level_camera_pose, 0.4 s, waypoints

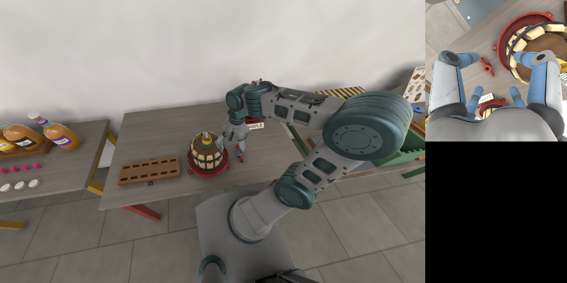R 92 541 384, 2 100 3, -42 -2 91, 99, tips 0 -58 158, 60 0 158, 0 60 158, -58 0 158. Base. Head -12 54. Camera 759, 0 81 59, 100 0 0
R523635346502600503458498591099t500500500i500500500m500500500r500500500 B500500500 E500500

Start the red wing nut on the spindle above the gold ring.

R537658353500600501430500571064t500520500i481500500m500482500r519500500
